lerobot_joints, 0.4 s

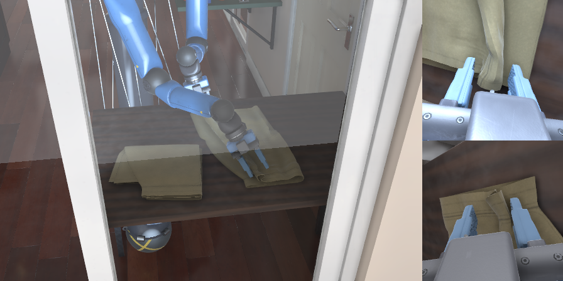R joints 3 27 72 8 -62 43, 733 -228 46, 61 9 -79, -56 -65 -51, 48. L joints -55 0 114 -18 -107 7, 345 -49 37, 31 8 -95, -63 -73 -27, 48. Torso joints 630. Base. Camera 1423 -1279 1037, -53 62 -58, 76 65 0
{"right_j1.pos": 3.5, "right_j2.pos": 27.2, "right_j3.pos": 71.9, "right_j4.pos": 8.1, "right_j5.pos": -62.0, "right_j6.pos": 42.5, "right_grip.pos": 51, "left_j1.pos": -55.2, "left_j2.pos": 0.4, "left_j3.pos": 113.9, "left_j4.pos": -18.2, "left_j5.pos": -106.9, "left_j6.pos": 6.7, "left_grip.pos": 51, "t1.pos": 630.3, "forward.pos": 0.0, "left.pos": 0.0, "turn_left.pos": 0.0}

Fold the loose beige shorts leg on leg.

{"right_j1.pos": 2.8, "right_j2.pos": 27.9, "right_j3.pos": 71.6, "right_j4.pos": 5.6, "right_j5.pos": -63.8, "right_j6.pos": 43.1, "right_grip.pos": 53, "left_j1.pos": -54.4, "left_j2.pos": 0.7, "left_j3.pos": 114.0, "left_j4.pos": -16.4, "left_j5.pos": -107.3, "left_j6.pos": 6.5, "left_grip.pos": 53, "t1.pos": 630.3, "forward.pos": 0.0, "left.pos": 0.0, "turn_left.pos": 0.0}
